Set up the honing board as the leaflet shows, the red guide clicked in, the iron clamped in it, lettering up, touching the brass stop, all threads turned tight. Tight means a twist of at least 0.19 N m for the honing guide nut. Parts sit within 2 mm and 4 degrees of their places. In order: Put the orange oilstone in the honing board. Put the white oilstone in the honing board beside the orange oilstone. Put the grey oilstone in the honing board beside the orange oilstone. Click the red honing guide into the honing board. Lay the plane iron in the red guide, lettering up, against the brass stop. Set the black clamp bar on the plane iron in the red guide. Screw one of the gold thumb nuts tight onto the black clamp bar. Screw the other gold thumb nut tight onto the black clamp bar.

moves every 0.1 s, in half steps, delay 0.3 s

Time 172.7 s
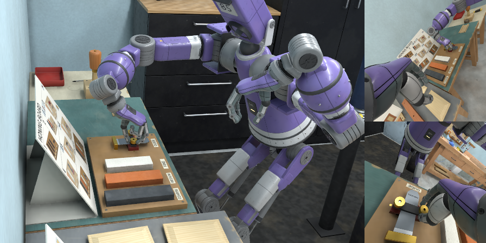C527 R481691590500600500599500489018t515530624i524563626m506562625r490542558e478631659 L558620507500600500595500470030t515476624i521431626m504431625r488430622e625626516

R500500500498586499500
R500500500498578499500e503468556
R500500500497576501500
R500502500497572501500e506448526
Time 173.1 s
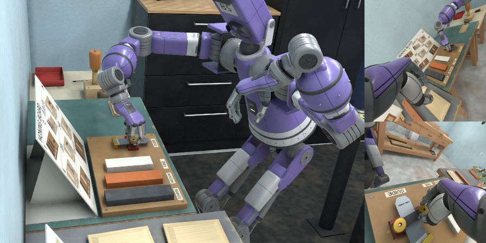C527 R481691590499600501573501432018t515530624i524563626m506562625r490542558e476628673 L558620507500600500595500470030t515476624i521431626m504431625r488430622e625626516

R500502500500570500500i499494498m500496499r500501499
R500500500500566500500e508450503
R500500500500562500500
R500502500498560499500e501496506
